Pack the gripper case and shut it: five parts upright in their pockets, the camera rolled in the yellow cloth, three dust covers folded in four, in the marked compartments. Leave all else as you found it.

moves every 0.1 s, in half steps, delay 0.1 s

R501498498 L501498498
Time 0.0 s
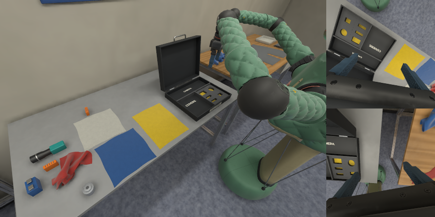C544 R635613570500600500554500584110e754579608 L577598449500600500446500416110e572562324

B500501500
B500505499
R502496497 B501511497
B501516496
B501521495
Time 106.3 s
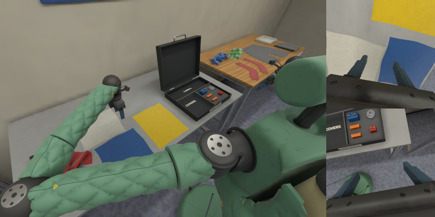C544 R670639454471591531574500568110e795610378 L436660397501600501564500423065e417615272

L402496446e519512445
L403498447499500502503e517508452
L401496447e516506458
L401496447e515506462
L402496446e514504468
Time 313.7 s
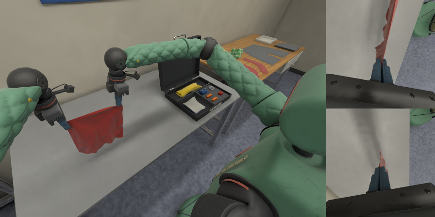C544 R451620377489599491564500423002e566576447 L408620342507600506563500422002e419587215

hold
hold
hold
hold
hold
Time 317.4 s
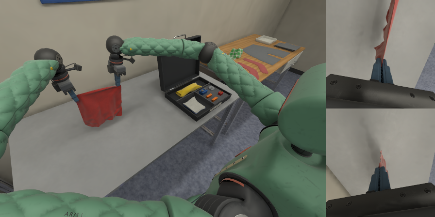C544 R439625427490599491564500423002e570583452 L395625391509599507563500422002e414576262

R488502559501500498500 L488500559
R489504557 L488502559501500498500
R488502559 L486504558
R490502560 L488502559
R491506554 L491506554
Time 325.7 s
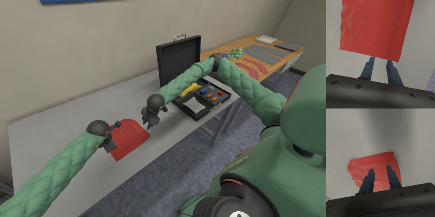C544 R478674393475597508562522425031e591603465 L435674358498597526562522424031e415601220

R467480543488500490504 L467480543488500490504
R466478545485500490500 L466476545487500491500
R467484543485500490500 L467482543485500490500
R467480543488500490500 L467480543486500489500
R469482540489500491500 L469482540488500490500
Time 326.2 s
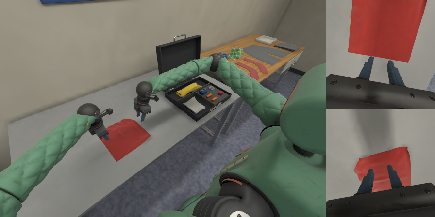C544 R469669405485599496564506423035e589604465 L426669369508599513563506423035e412595237

R477486528490500493500 L477486528492500495500
R486488517493500496500 L486488517495500497500e496490543
R496492507 L495492508
R502496501
hold
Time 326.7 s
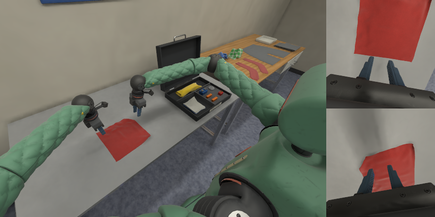C544 R465668409489599490564500423035e587605464 L422668374511599509563500422035e411593243

L503496499
hold
hold
R504506498 L504504498
R503516495 L505514496
R504532493 L507532493
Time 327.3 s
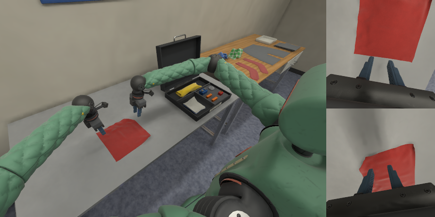C544 R465670409489599491564500423035e587606464 L422669373511599509563500422035e411593243

R504544491 L509546489500498500500
R505552489 L510554488
R506556487 L510556488
R506556487 L510556488499500502500e496518514
R506556487 L509556487e496520514
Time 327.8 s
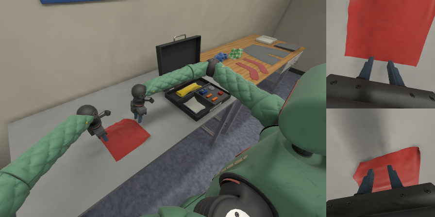C544 R466682406489599491564500423035e586612464 L423682371511599509564500423035e410598242

R507552490 L509550489e496518517
R505546492 L509546489
R503530495 L506528494
R503514499 L504514498
R503504499503500499500 L503506499
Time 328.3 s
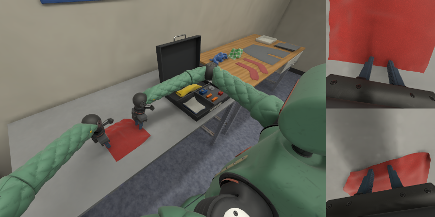C544 R466694404489599491564500423035e585619463 L425694369511599509564500423035e410602243

R503502499
R503500499500500500500
hold
hold
R503502499 L503500499
R503502499500500500497 L503500499500500500496
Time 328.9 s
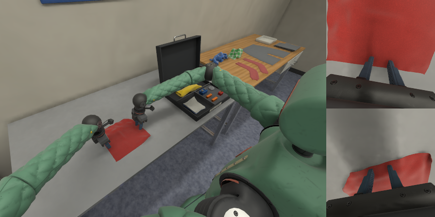C544 R466694404489599491564500423035e585619463 L425695369511599509564500423035e410602243

R504504498 L504500498
R504504498500500500494 L505500496500500500490
R505504496 L505500496
R506504494500500500495 L505500496500500500495
R508504495 L506500494
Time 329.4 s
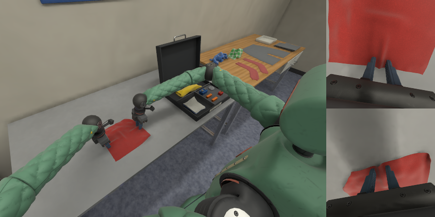C544 R466694404489599492564500423021e585619463 L425695368511599509564500423020e410602242

R508504495500500500495 L506500494500500500495
R506504494 L506500494
R506504494500500500495 L505500496500498500495
R506504494 L505500496
R508504495498500499497 L506500494500500500497
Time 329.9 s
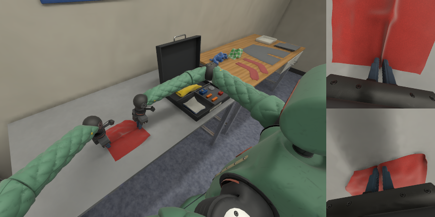C544 R467694403489599492564501423011e585619463 L426695367510599509564500423010e410602241

R508504495 L506500494
R508504495500500500495 L506500494498500499495
R506504494 L506500494
R506504494
L505500496
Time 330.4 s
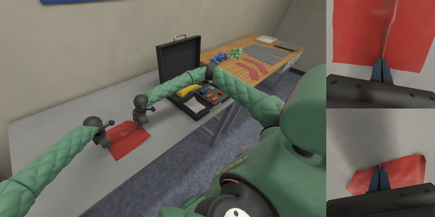C544 R468694402489599492564501423002e585619463 L427695366511599508564500423002e410602241

hold
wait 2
R504500498 L503496499
R504494498 L503492499
R504482498e492492497 L503480499
R504470498 L504468498e499492504
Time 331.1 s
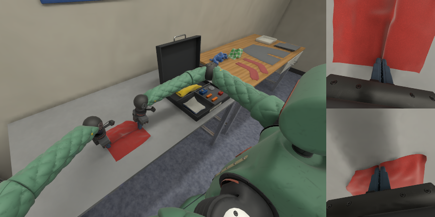C544 R468694402490599492564500423002e585618463 L427693366511599508564499423002e410603240

R504458498 L504458498e499484504
R504450498 L503450499e500480507
R506452499 L504452498
R503448499 L503448499
R502446501 L503446499
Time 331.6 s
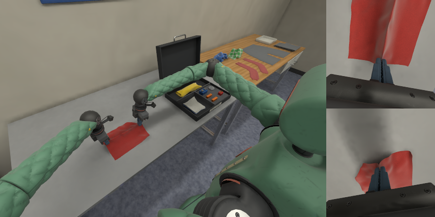C544 R468682401489599492564500423002e586611464 L427682366511599509564500423002e411598238

R503448499 L503448499
R504448498 L503448499
R504448498 L503446499e501484503
R504448498 L503446499e501482503
R503448499 L503448499e501484510
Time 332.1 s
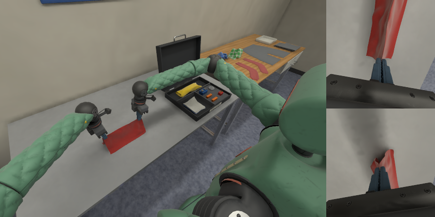C544 R469670401490599492564500423002e586606464 L427670366511599509564500423002e412595236

R504448498 L506450499
R506448499 L508448498
R516452498 L516450498
R528456497 L527454499
R545466496 L546468499
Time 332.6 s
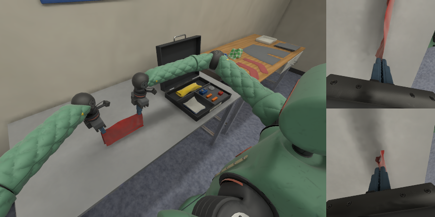C544 R471657401489599492564500423002e589598464 L430657365511599509564500423002e413591235

R560480496 L559480498
R567492496 L567492496e498492518
R569498497 L569498497e498488518
R567502496 L567500496
R570502495 L567500496
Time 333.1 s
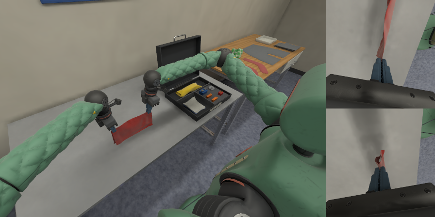C544 R488655400489599492564501423002e602597468 L446655365511599508564500423002e413588237

R567500496 L567500496
R568500494 L569500497
R568500494 L569500497
R570500495e551502509 L569500497
R569500497 L569500497e497488534
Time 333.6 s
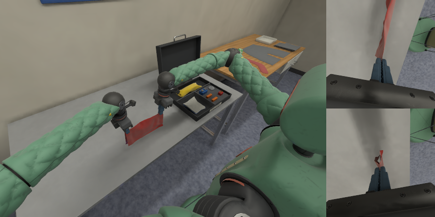C544 R505655399489599492564501423002e617598471 L463655364511599508564500423002e412587242

R567500496 L567500496e499484535
R567502496 L567500496
R564500497 L562500497
R557500497 L554500497
R545500496 L544498498
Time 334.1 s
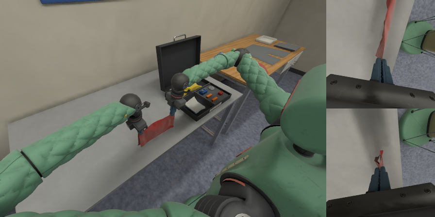C544 R521656398489599492564501423002e631598473 L479656363511599508564500423002e412583250

R531500496 L530498498
R518498498 L520498499
L511498498
hold
R503498499
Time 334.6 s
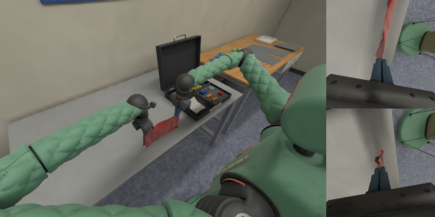C544 R525656397490599492564500423002e635599473 L484656363511599508564499423002e412583252

L503498499
hold
hold
L503498499
hold
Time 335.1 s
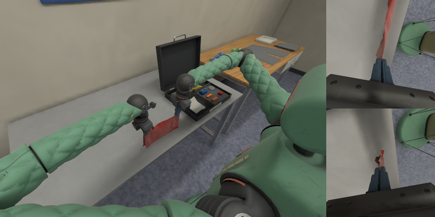C544 R526656397490599492564500423002e635599473 L484656363511599508564499423002e412583252

hold
hold
R501448498 L504450501
R501396498e502450494 L506396502e510458495
R502344497e503422488 L504344501e518436490
R504332498e503422485 L506332499e518434490
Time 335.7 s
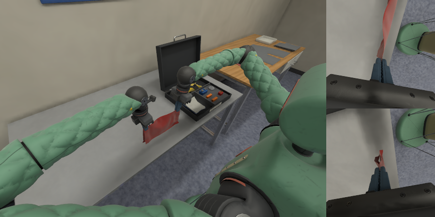C544 R525638397489599492564500423002e636589472 L484638363511599509564500423002e414575250

R504376498e498448489 L504376498
R501460498e496492499 L503460499
R498602503e494556513 L499600504
R497720505e490616522 L498718506
R502700501e492610519 L501698503
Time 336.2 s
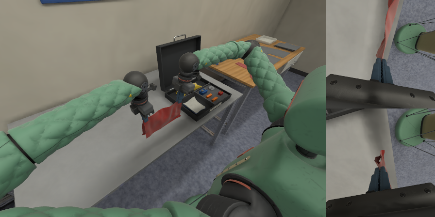C544 R525637397490599492564500423002e635585471 L484637363511599508564499423002e415572250

R505594496e499554509 L505594496502500501500
R506430494e504472498 L506430494
R509306494e509408487 L508306491
R506270494e503392481 L508270495
R505360496 L507360497
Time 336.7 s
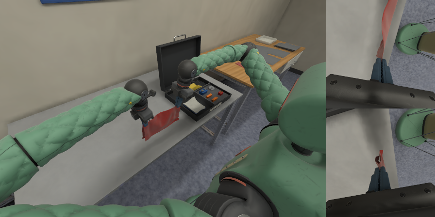C544 R525632397489599492564501423002e635589472 L484632363510599509564501423002e414574249

R499504504 L499502504
R493654510e492584516 L493654510e477564528
R496734507e491622521 L496732509e469592537
R504668501e496592514 L501666498e479568525
R510566495e503540507 L505566492
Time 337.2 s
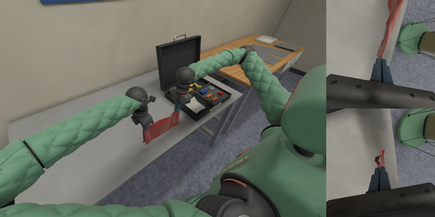C544 R524656398490599491564499423002e634598473 L483656364511599508564499423002e412582253

hold
hold
hold
hold
hold
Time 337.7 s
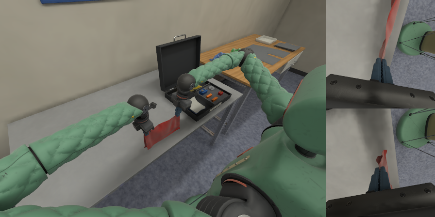C544 R526656397489599492564500423002e635598473 L484656362510599509564500423002e412582252

hold
R503496499
hold
R503498499
hold
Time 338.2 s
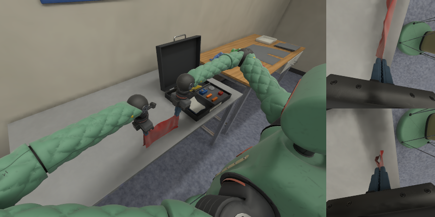C544 R526656398490599492564500423002e635598473 L484656363511599509564500423002e412582252

hold
hold
hold
hold
hold
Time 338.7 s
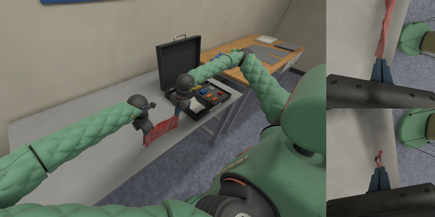C544 R525657398490599492564500423002e635598473 L484657363511599509564500423002e412582252

hold
hold
hold
hold
hold
